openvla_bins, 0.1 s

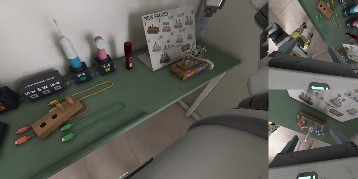R 325 -304 533, 0 64 77, 37 -71 60, 109. L -172 -101 0, 0 64 77, 28 -74 61, 110. Base. Head -30 50. Camera 464, 0 -64 -77

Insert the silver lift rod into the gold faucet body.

done
